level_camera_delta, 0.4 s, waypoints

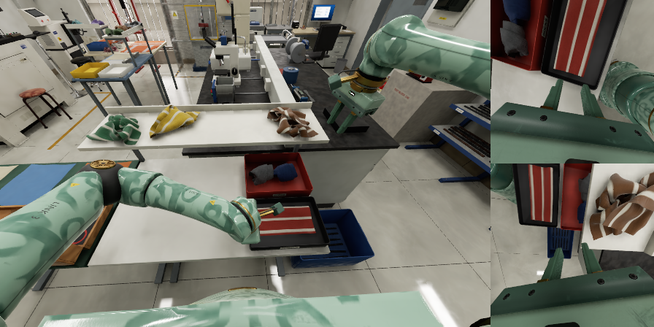R 279 291 423, -8 99 11, -38 -13 92, 35. L 31 527 217, 21 92 34, 8 33 -94, 35. Base. Head -3 48. Camera 687, 0 74 67, 100 0 0

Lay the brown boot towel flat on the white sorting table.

R484514575495490492500 L500500500 B500500500 E499500
